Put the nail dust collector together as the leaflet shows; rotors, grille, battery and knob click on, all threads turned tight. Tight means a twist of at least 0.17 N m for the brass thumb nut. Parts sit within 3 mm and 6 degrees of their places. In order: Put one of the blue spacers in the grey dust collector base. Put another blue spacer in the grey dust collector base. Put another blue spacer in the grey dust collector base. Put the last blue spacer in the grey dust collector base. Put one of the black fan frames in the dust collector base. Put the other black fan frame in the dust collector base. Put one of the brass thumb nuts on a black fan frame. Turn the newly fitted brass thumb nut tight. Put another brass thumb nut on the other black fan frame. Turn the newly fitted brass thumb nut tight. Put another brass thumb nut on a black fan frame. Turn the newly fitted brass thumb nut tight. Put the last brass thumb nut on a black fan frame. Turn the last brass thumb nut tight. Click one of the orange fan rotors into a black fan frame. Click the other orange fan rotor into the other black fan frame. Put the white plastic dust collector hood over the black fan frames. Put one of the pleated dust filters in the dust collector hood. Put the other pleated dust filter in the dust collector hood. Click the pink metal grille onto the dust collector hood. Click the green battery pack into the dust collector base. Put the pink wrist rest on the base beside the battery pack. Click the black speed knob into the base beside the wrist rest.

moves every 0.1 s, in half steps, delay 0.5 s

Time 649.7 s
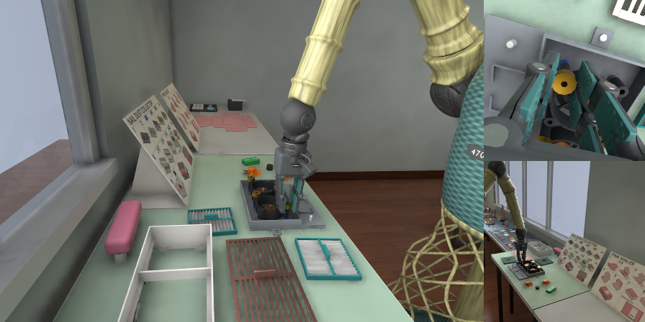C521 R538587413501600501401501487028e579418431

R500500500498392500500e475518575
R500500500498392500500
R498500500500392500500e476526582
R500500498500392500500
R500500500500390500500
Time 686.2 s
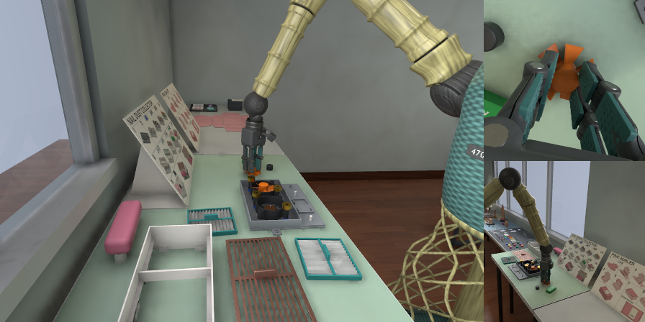C521 R518593493500600500427500432026e576429499

R516478399e501474430
R515486393e497480429
R517492393e495486429
R515492393e497488429
R515492391e499488427
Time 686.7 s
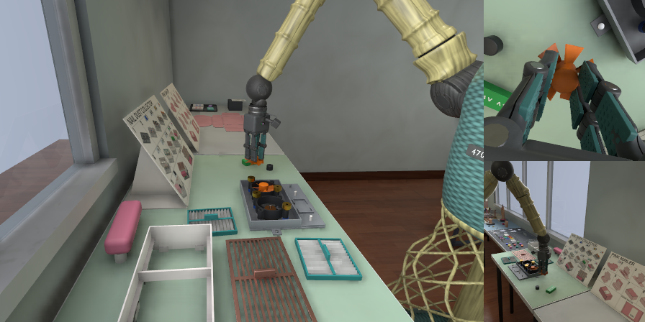C521 R520578479500600500427500432026e583418490

R515490391e501490428
R515490393e503492430
R517492395e502494432
R516500405e500500437
R512510421e493506445
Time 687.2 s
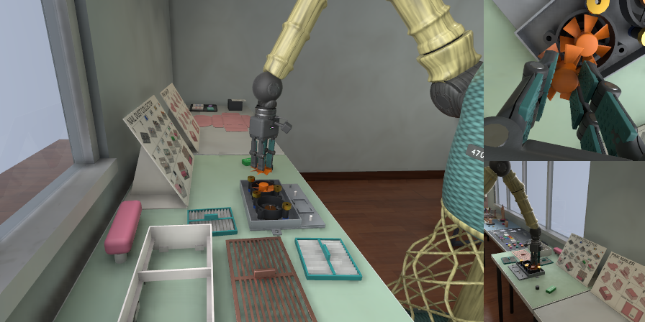C521 R524576450500600500427500432026e582414468

R506522450e485514462
R503530478e480518481
R501522494
hold
R500498500
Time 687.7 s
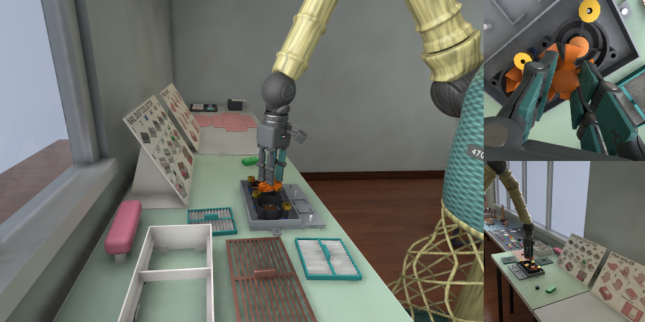C521 R527575425500600501427501432026e582412452

hold
hold
hold
R500500502
R500500504
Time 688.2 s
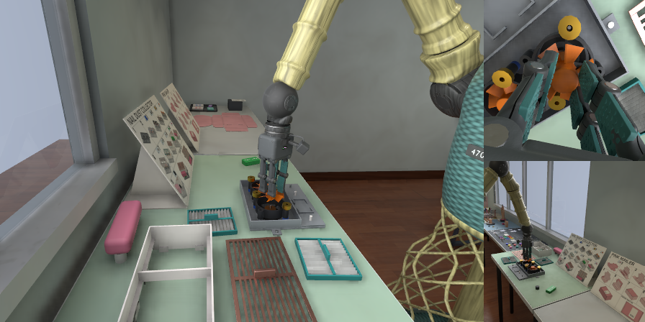C521 R528579420500600500427500432026e579415446

hold
hold
hold
R502516498
R502532498
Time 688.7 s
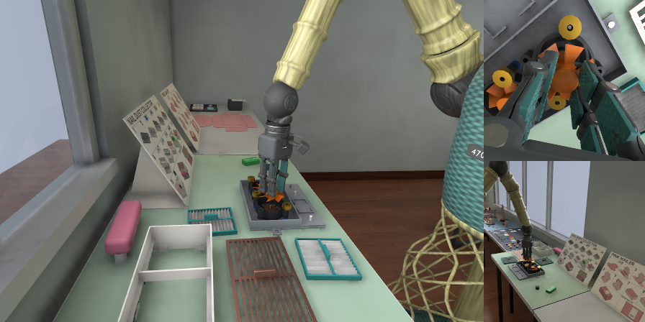C521 R528580421500600500427500432026e579415446

R500534498
R500524500
R502516500
R500516498
R500518498
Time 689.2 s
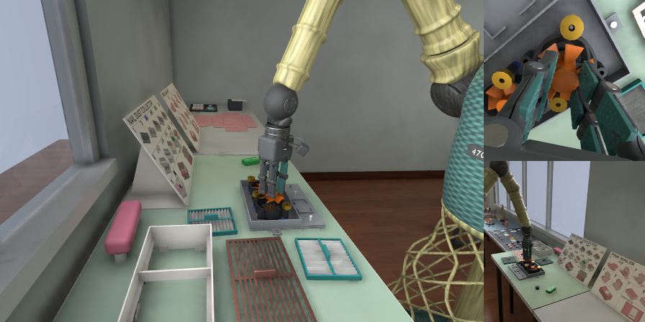C521 R528583421500600500427500432026e577418445

R500520498
R500520498
R500528498
hold
hold
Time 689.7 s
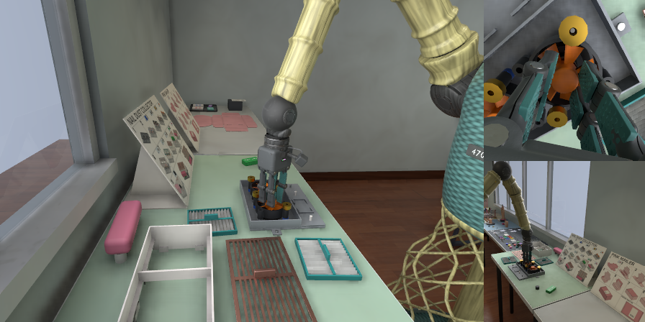C521 R528589421500600500427500432026e573421443

R500520498
R500512498
R500504498
R500496498
hold
hold
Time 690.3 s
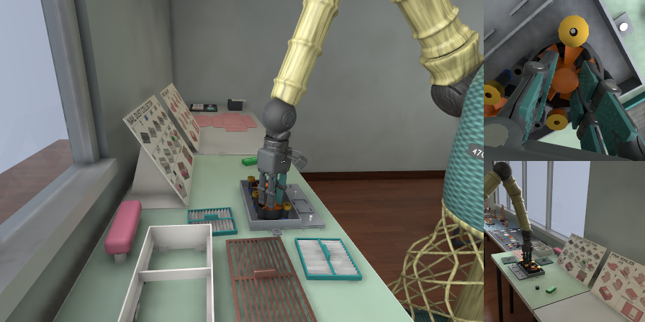C521 R528589421501600501427501432026e572422442

R502496498498500502510
R502496500498500502508
R502496500
hold
R498498500
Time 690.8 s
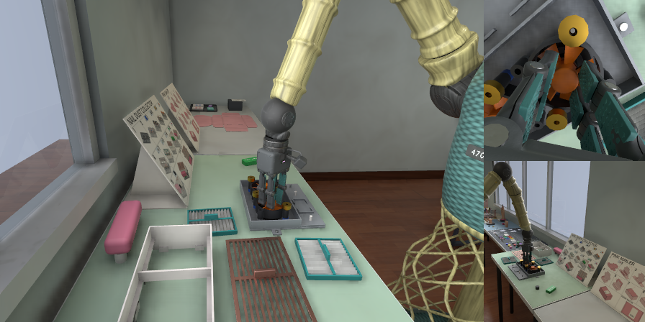C521 R528589421501600501427502432026e573421442

R500486500
R500474500
R500470500e516482514
R500476498e514486514
R500486498e509492507
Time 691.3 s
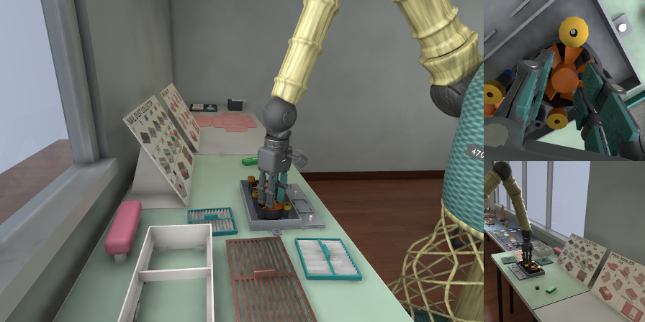C521 R528588421501600500427500432034e573421443

Re504496500
hold
hold
hold
hold
